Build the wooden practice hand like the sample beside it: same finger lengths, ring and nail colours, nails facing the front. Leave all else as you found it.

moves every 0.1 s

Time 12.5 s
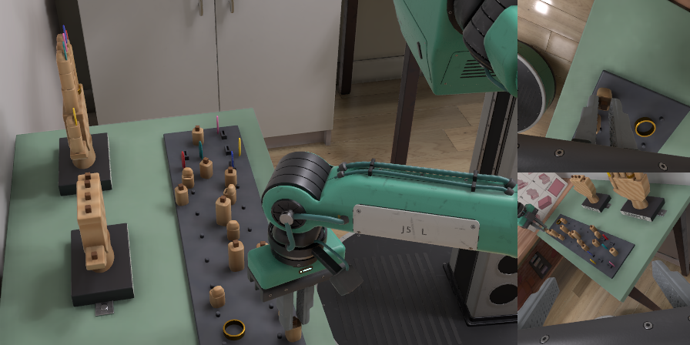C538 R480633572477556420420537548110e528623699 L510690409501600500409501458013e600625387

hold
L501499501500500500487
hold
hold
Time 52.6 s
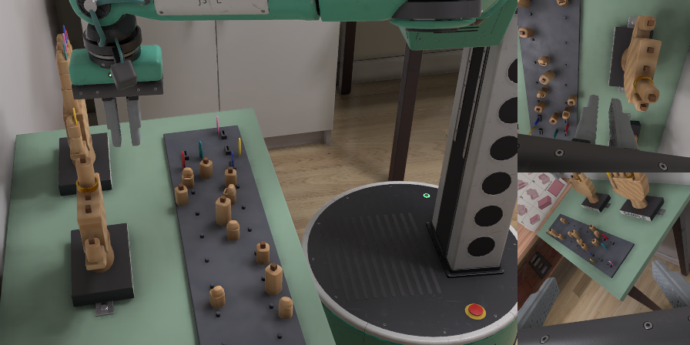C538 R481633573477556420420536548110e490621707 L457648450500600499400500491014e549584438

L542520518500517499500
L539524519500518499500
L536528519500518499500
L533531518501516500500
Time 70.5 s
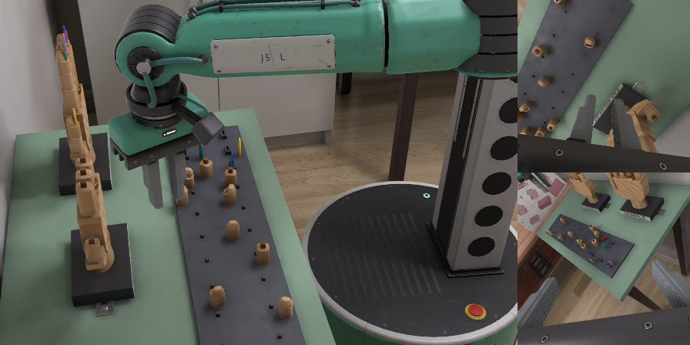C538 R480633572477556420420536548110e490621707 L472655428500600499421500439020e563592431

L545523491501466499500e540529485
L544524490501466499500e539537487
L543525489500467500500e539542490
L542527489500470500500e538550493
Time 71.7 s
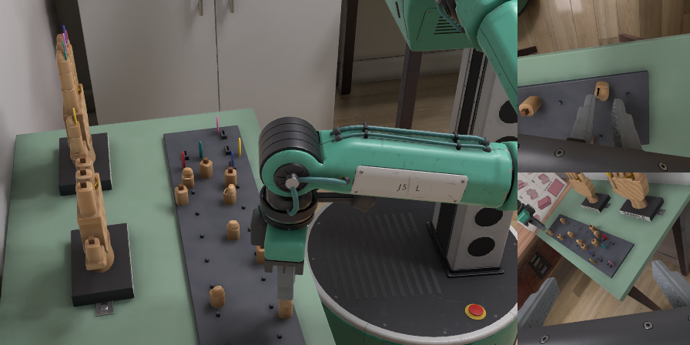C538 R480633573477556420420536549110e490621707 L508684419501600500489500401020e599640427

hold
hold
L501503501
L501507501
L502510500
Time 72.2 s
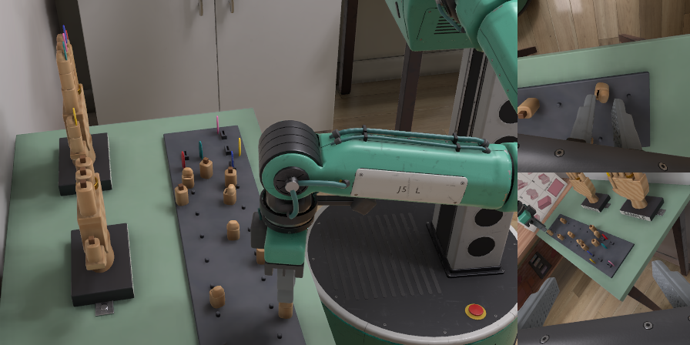C538 R480633572477556420420536548110e490621707 L508686419501600500489500401020e600640427

L501511500
L501510501
L501508502
L501505501
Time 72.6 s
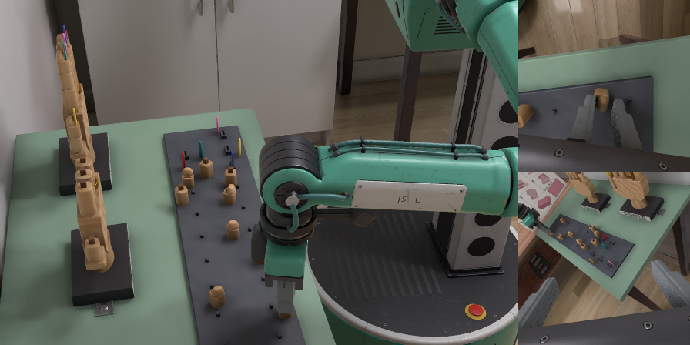C538 R480633572477556420420536548110e490621707 L508691419501600500489500401020e600641427

L501502501500500500480
hold
hold
hold
L501498501
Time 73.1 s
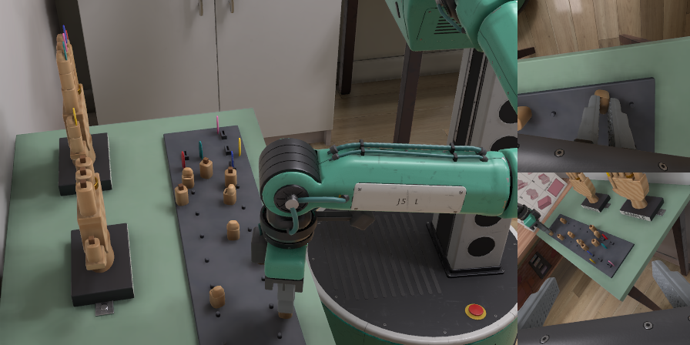C538 R480633572477556420420536548110e490621707 L508692419501600500489500401011e600641427

L501492501
L500484501
L494472502500503500500
L487463503500508500500
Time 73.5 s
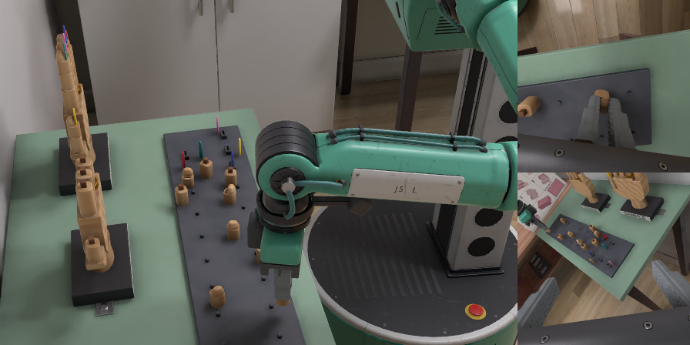C538 R481633572477556420420536549110e490621707 L506683419501600500485501401011e599639427

L477460505500516500500
L468461507500523500500
L461463507500530500500
L458467507500535500500e457431505
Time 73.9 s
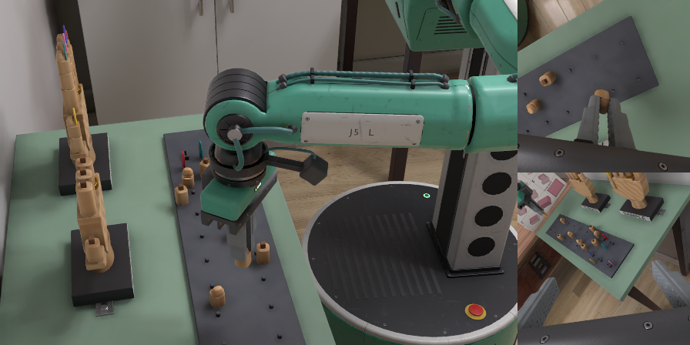C538 R480633572477556420420536549110e490621707 L491667420502600500450501414011e586615424

L455471507500538501500e453444510
L454475507500538501500
L453477507500537501500
L452479506499534501500
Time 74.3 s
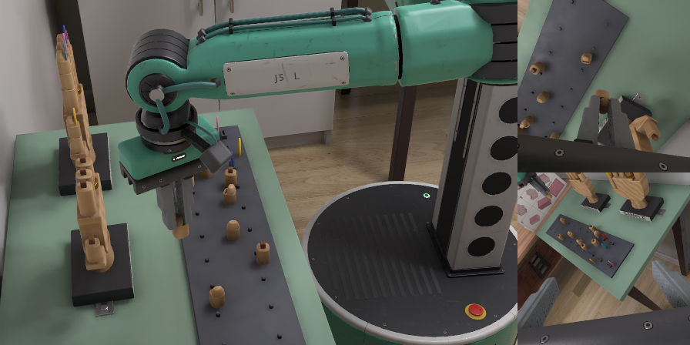C538 R480633572477556420420536549110e490621707 L470657422501600500412501453011e565594430

L451482506499528501500
L451486505500521500500
L456491503500513500500
L463495501500506501500
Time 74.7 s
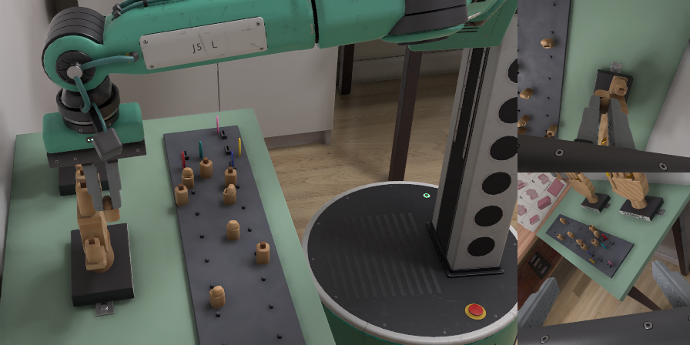C538 R480633573477556420421536549110e490621707 L450652424501600500402501479011e543587439

L476497499
L486499499
L495499500
hold
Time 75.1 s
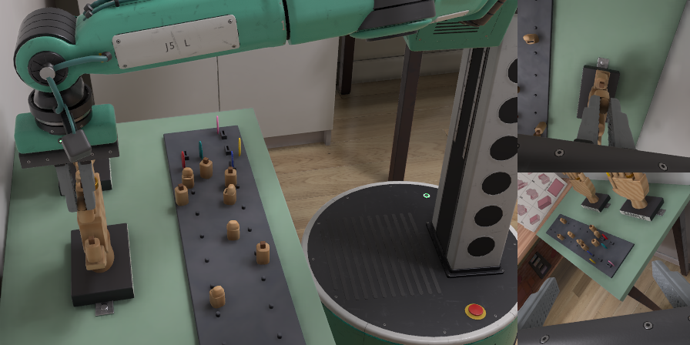C538 R481633572477556420420536548110e490621707 L444652423500600500402500479011e535588444

hold
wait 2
L501499501
L501502500
L501509500
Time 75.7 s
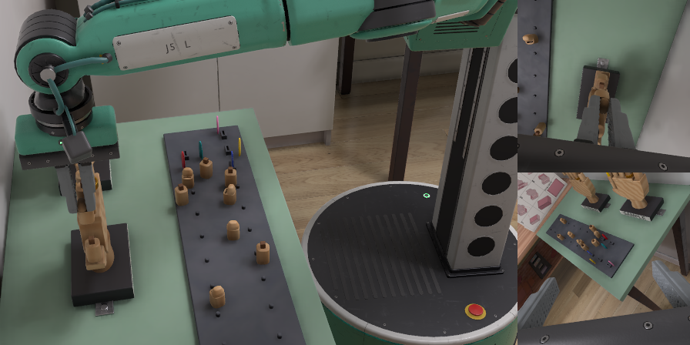C538 R480633573477556420420536548110e490621707 L444653423500600500402500479011e535588443

L501514500
L501516501
L501514501
L501509501
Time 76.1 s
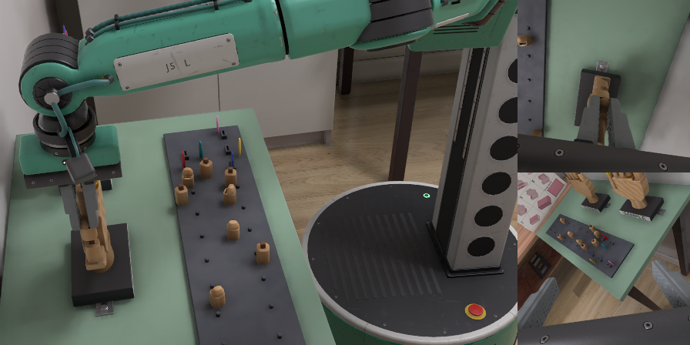C538 R480633572477556420420536549110e490621707 L444659422500600500402500479011e534591443

L502507501
L502507501
L501509501
L501514501
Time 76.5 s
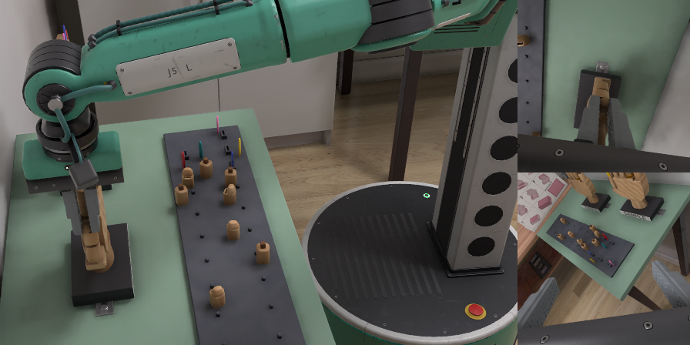C538 R481633573477556420420536548110e490621707 L444662423500600499402500479011e534592442

L501516500e494504502
L501517500e494502503
L501518500e494503503
hold
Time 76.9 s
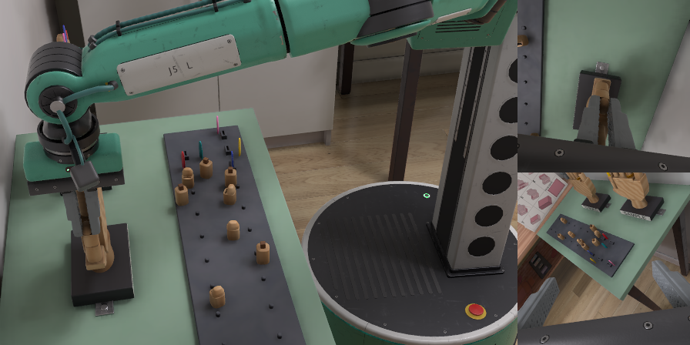C538 R481633573477555420420536548110e490621707 L444662423499600499402499479011e533591444

L501516500
L502510500
L502506500
L501502500
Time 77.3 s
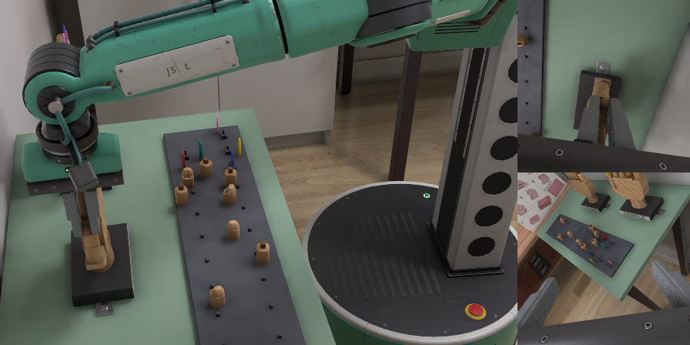C538 R480633573477556420421536548110e490621707 L444662423500600499402500479011e533590444

L501500500
hold
hold
L501499501
L501498501500500500510
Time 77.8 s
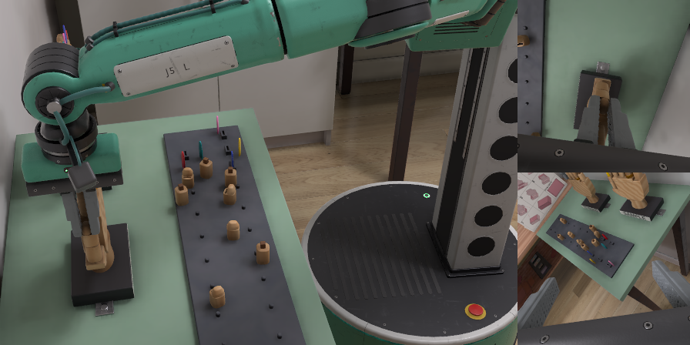C538 R480633573477556420420536548110e490621707 L444662423500600499402500479011e533590444

L501498501500500500509
hold
hold
L502497501
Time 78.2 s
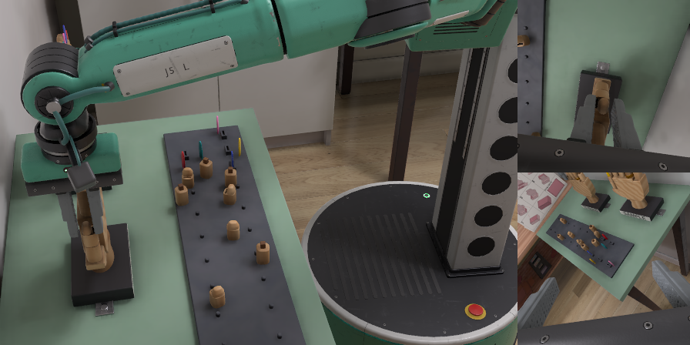C538 R480633573477556420420536548110e490621707 L444662423501600500402500479020e533590444

L502493501
L502488501
L507485502
L514485505500501501494
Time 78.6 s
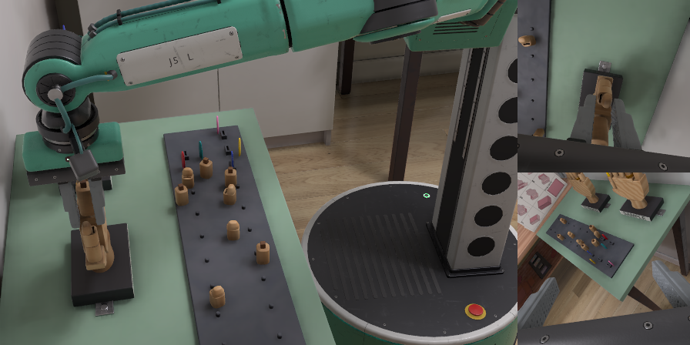C538 R480633573477556420420536548110e490621707 L446658423500600500402500480018e535588443

L528491509
L539498513500501500500
L546506516500502500500
L548511517500503499500
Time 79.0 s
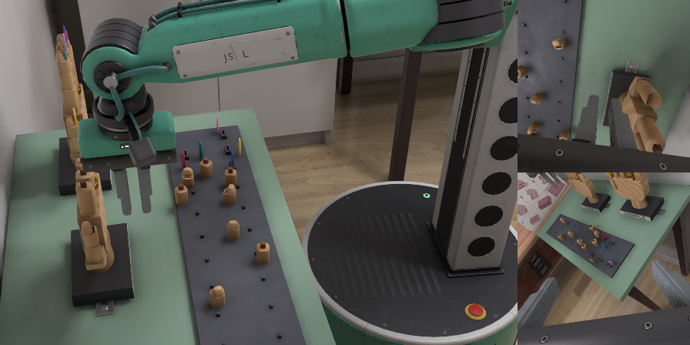C538 R481633572477556420420536548110e490621707 L460658428500600500402500481014e552587436

L548515518500504499500
L546518518500504500500
L546520518500504500500
L546522518500504499500
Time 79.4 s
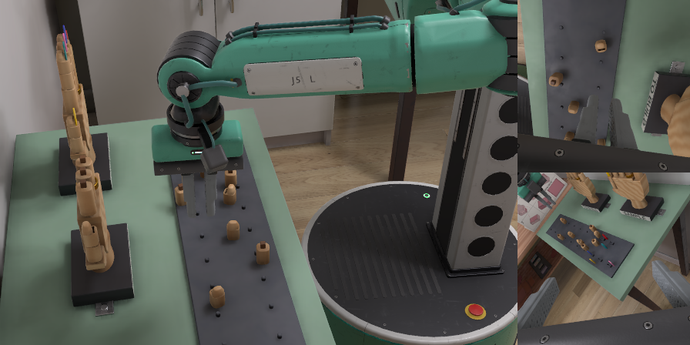C538 R480633572477556420420536548110e490621707 L482667437500600500401500488014e571596428

L544524517500504499500
L541526516500503499500
L533526514
L525524511500501500500
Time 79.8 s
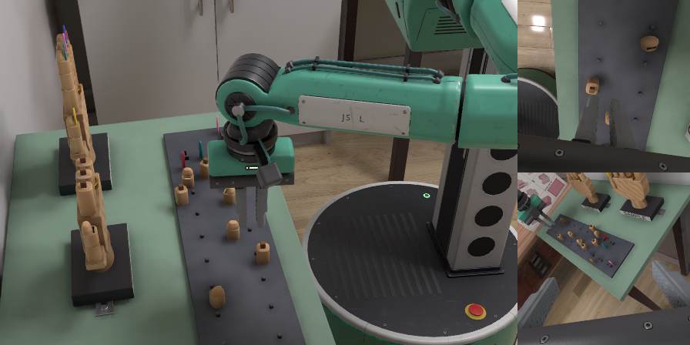C538 R481633572477556420420536548110e490621707 L496677443500600500400500492014e586616424

L515519507
L508513503
L503505501
hold
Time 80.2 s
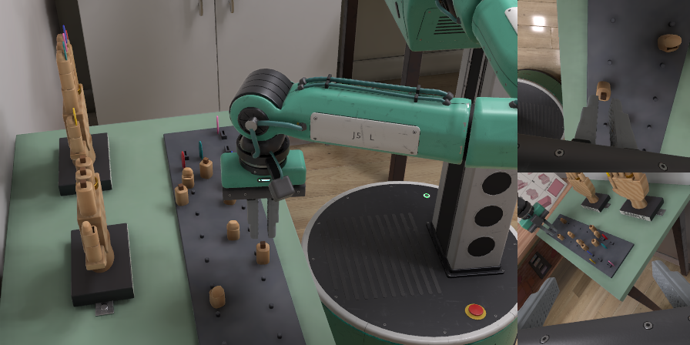C538 R480633573477556420420536549110e490621707 L500684445500600500400500493014e590624424

hold
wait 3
L502499500
hold
L501499501
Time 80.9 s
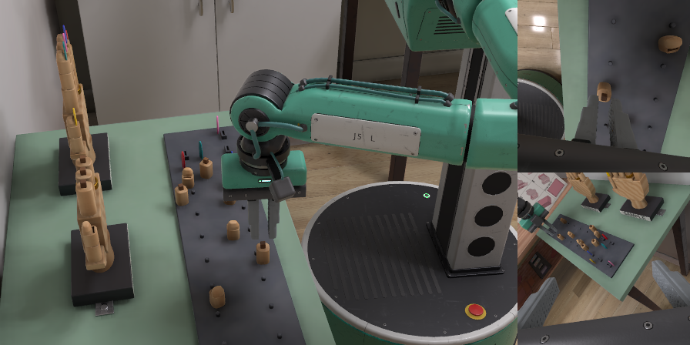C538 R480633572477556420420536548110e490621707 L500684444501600500400501492014e591625424

hold
hold
L501502501
L502505501
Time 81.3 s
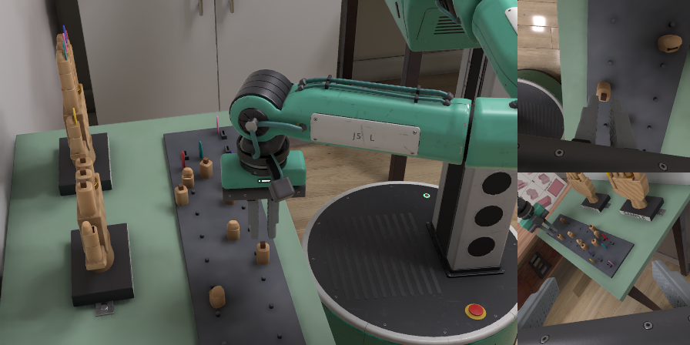C538 R480633573477556420420536548110e490621707 L500684445500600500400500492014e590624424

L502508501
L501510501
L501509501500501500500
L501507501
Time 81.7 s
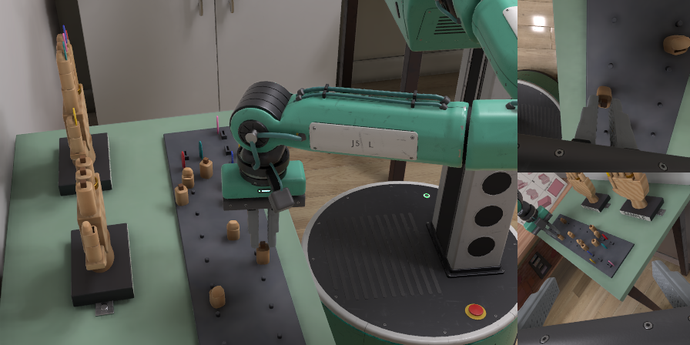C538 R480633572477556420420536548110e490621707 L500689445501600500400501493014e590624424

L501504501500500500500
L501501501
hold
hold
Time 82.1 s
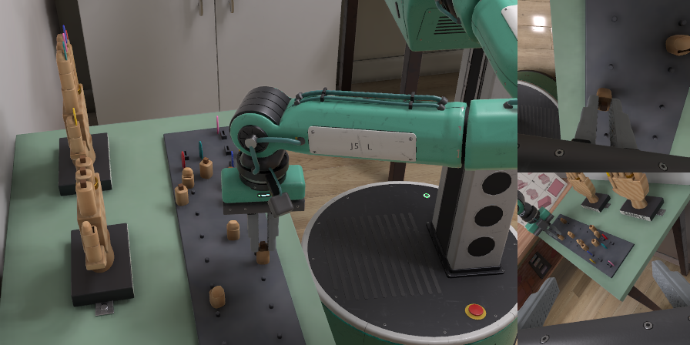C538 R480633572477556420420536548110e490621707 L500690445501600500400501493014e589623424

L501499501500500500486
hold
hold
hold
L501498501
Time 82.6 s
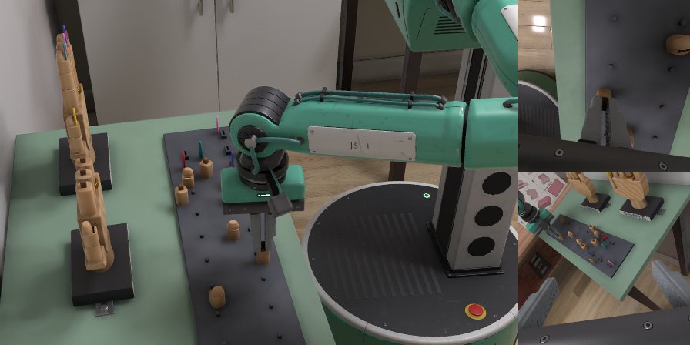C538 R480633573477556420420536548110e490621707 L500690445501600500400501493006e589622424

L502492501
L501482501
L496469502
L490458503500499500500
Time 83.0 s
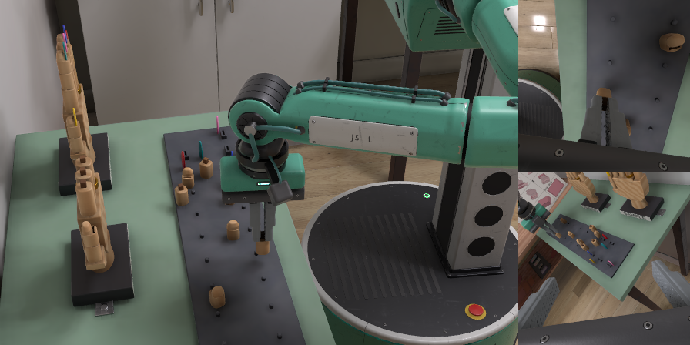C538 R481633572477556420420536549110e490621707 L499683445501600500400501493006e589622424

L481453505500498500500e478453502
L474453507500498500500e470443506
L467456508500497500500e464441511
L462459508500496500500e461446515
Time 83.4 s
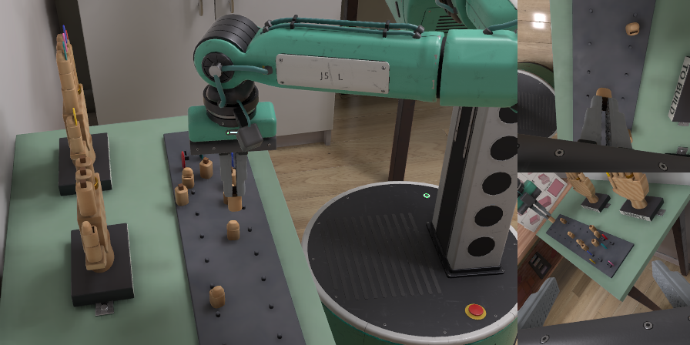C538 R480633573477556420420536549110e490621707 L488664447501600500401501489006e578600427

L459463508500496500500
L457466509500496501500
L455469509500496501500
L452472508499497501500
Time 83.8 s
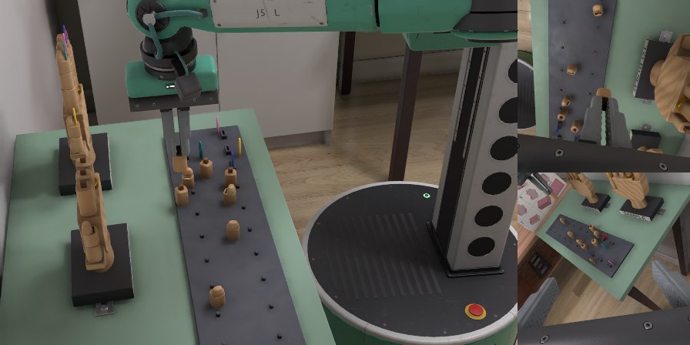C538 R480633572477556420420536549110e490621707 L469649449501600500401501483006e560582435

L450476508499498501500
L450479507500498501500
L455485504
L462491502
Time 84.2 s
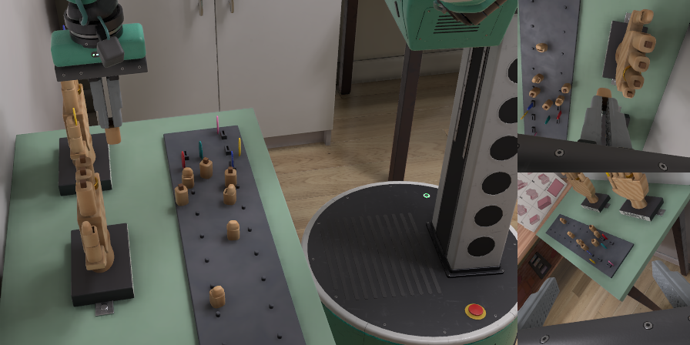C538 R480633573477556420421536549110e490621707 L447640452501600500402501480006e540575447

L473496500
L484499499
L494500499
hold
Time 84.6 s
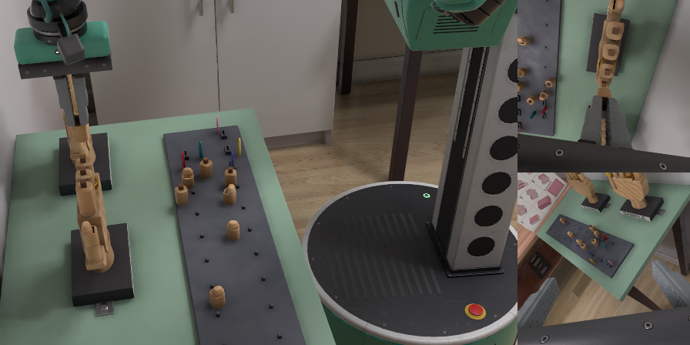C538 R480633573477556420420536548110e490621707 L438639451500600500402500480006e532576451

hold
hold
L501505501
L501512501
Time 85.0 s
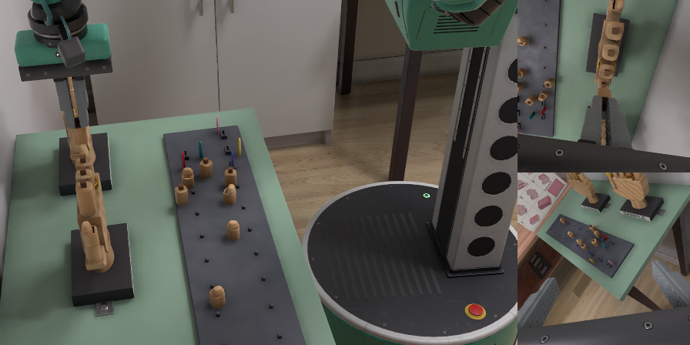C538 R480633573477556420420536548110e490621707 L438641451500600499402500480006e531576451

L501516500
L502516500500499500500
L502512501
L501508501
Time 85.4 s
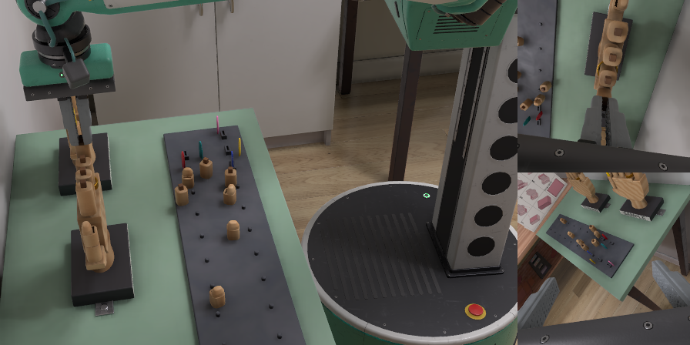C538 R480633573477556420420536549110e490621707 L438648451500600499402500479006e531579450

L501507501
L501508500
L502512500
L501515500
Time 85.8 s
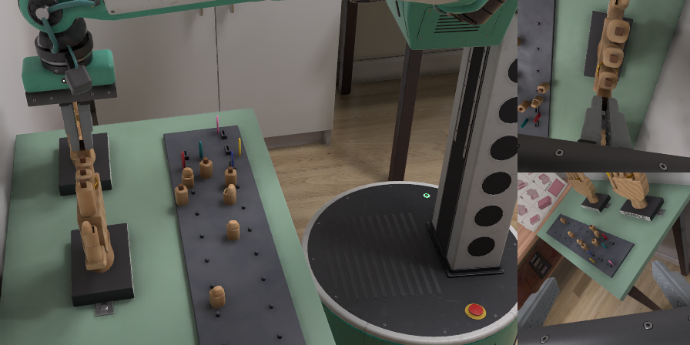C538 R481633573477556420420536548110e490621707 L438650451499600499402499479006e531580450

L501516500
L501518500
hold
hold
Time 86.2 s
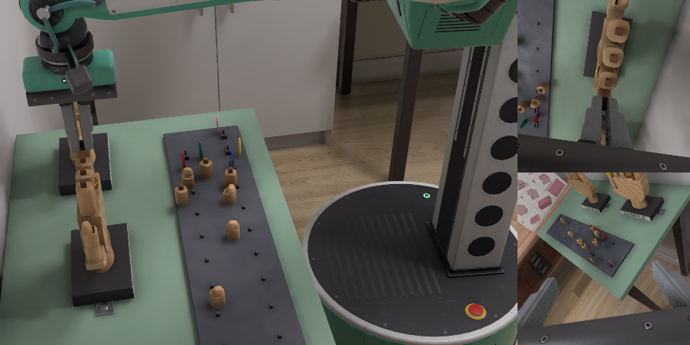C538 R481633573477556420420536548110e490621707 L438650451499600499402499479006e530580450

L502513499
L502508499
L502504499
L501501500
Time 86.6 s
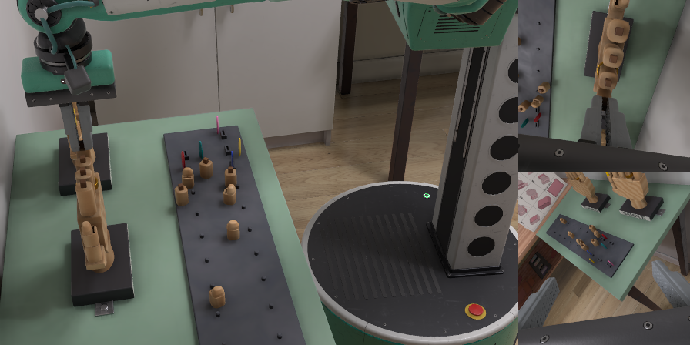C538 R480633573477556420421537548110e490621707 L438650451500600499402500479006e530580450

L501500500
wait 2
L501499500
L501498500500500500510
L501498500500500500508
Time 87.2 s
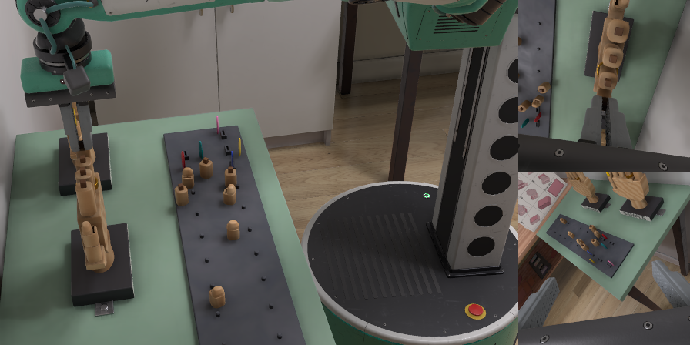C538 R480633573477556420420536548110e490621707 L438650451500600500402500479008e530580450

hold
hold
L502498501
L502494501
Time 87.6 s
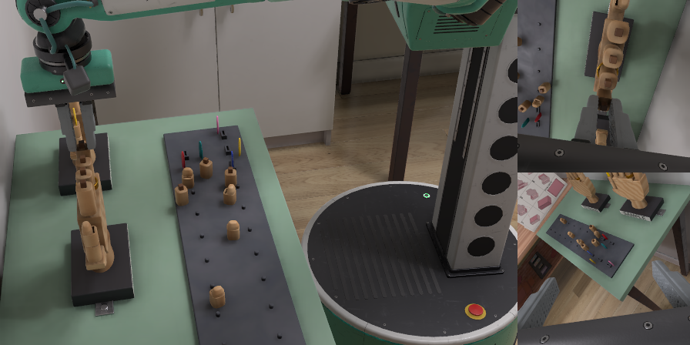C538 R480633573477556420420536548110e490621707 L438649451500600500402500479014e531580450

L502489501
L508487504
L516490508
L526501514500498500500
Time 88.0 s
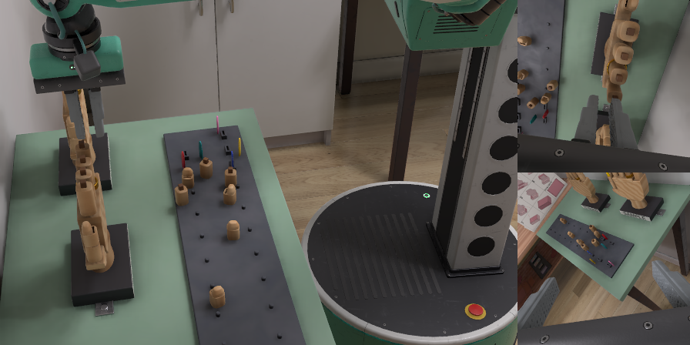C538 R480633573477556420420536548110e490621707 L442645452500600500402500479014e534578449

L533513520500496500500
L534523524500494500500
L531530526500492500500
L527534527500491500500
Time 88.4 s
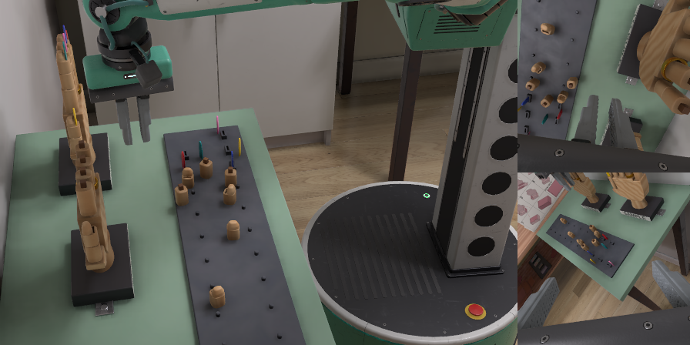C538 R481633573477556420420536548110e490621707 L456657464500600499405500469014e543578443

L525537527500492500500
L523539525500492500500
L520540523501493499500
L515537519501495499500
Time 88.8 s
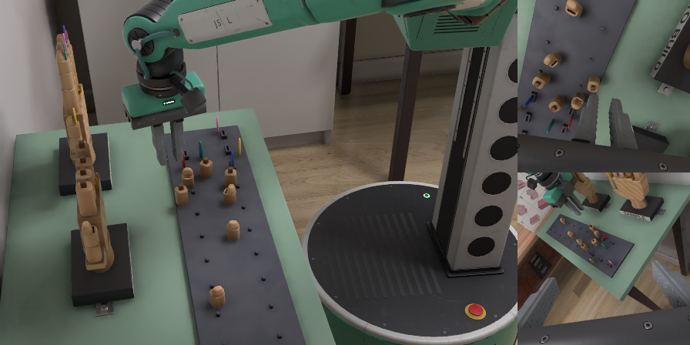C538 R481633573477556420420536548110e490621707 L465674474501600500409500459014e543580442

L510531514500497500500
L506522508
L504513504
L502506502
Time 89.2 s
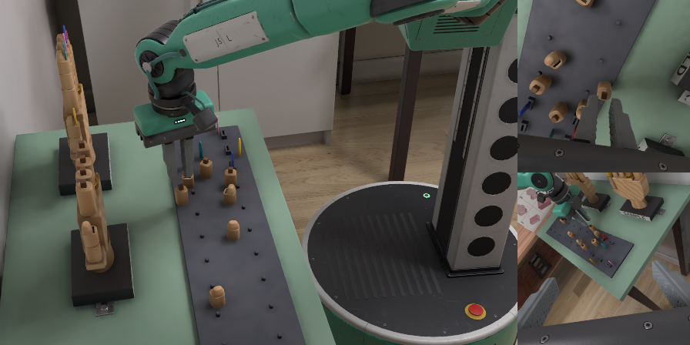C538 R480633573477556420420536548110e490621707 L467683477501600499410500457014e540582443

hold
hold
hold
L500502500
L500505500
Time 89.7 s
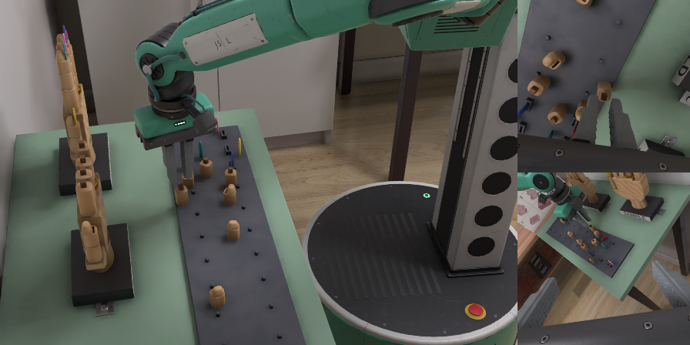C538 R481633573477556420420536548110e490621707 L467684477500600499410500457014e540583443

L501508500
L501510501
L501509501
L501507501
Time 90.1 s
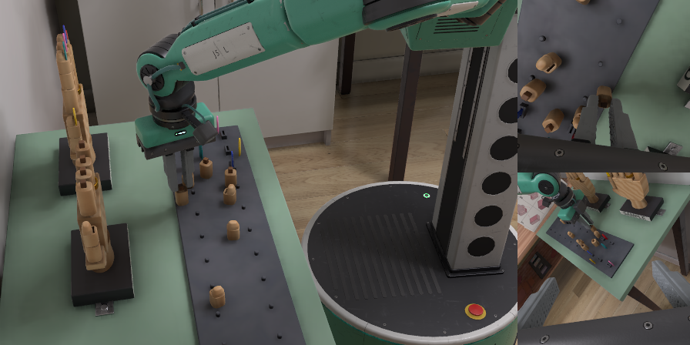C538 R480633573477556420420536548110e490621707 L467688477501600499410500457014e538584443

L501504500
hold
hold
L501499501500500501486
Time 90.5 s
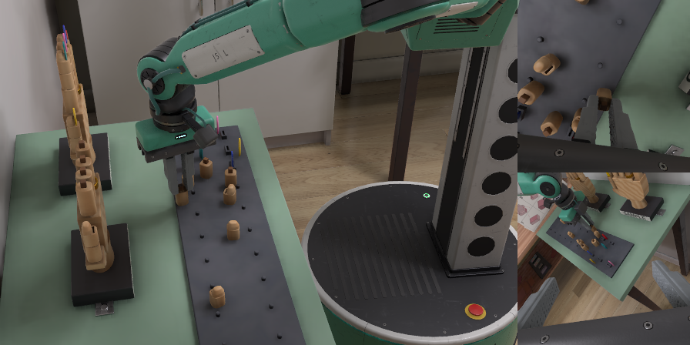C538 R480633573477556420420536548110e490621707 L467689477501600499410500457014e538585443

hold
hold
hold
L500498501
L501493501
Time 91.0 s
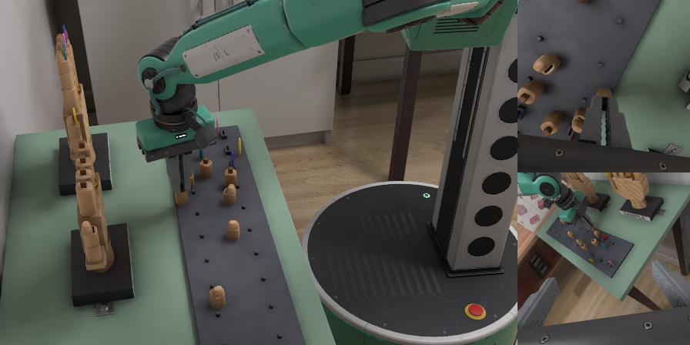C538 R480633573477556420420536548110e490621707 L467689477500600499410500457006e538585443

L501485500
L501473500
L501462499
L499454495500501499500
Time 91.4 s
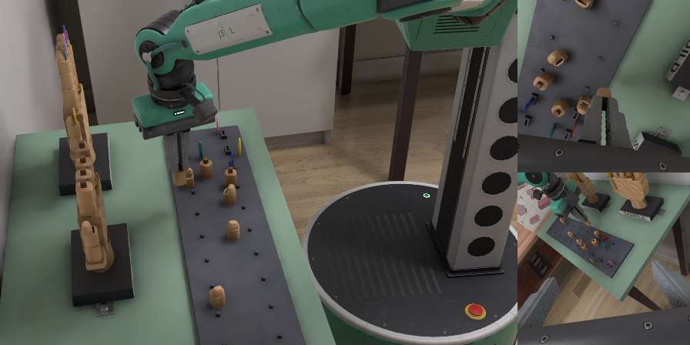C538 R480633573477556420420536548110e490621707 L466676476500600499410499457006e542581442

L496451490500503499500
L492452485500505500500
L489454480500507500500
L487456476499508500500
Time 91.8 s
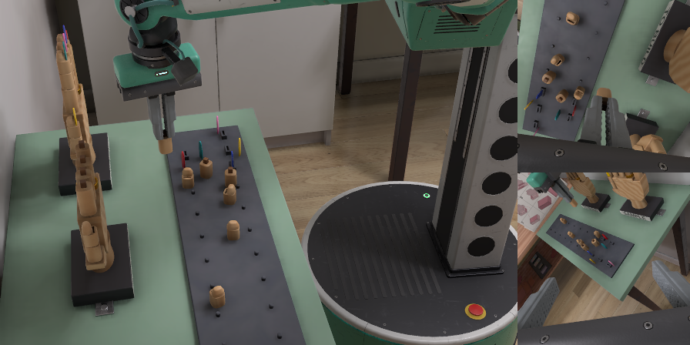C538 R480633573477556420420536548110e490621707 L462656469500600500406500465006e548577442

L485459474499508500500
L482462472499507500500
L479464470500507500500
L475469470500506500500
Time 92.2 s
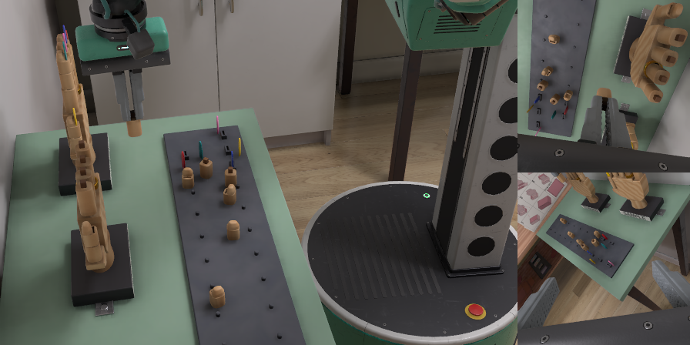C538 R480633573477556420420536549110e490621707 L454640456500600500403500476006e547575444

L472475471499505500500
L471482476
L474489482
L481496489
